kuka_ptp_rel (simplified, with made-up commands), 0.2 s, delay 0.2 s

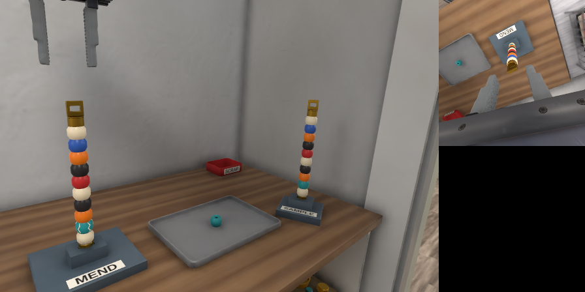R joints -22 38 41 0 101 25, 560 199 331, 0 0 -100, 5 100 0, 44. Torso joints 440. Base. Camera 129 248 314, 80 -55 -24, -56 -83 4

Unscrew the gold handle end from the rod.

; hold
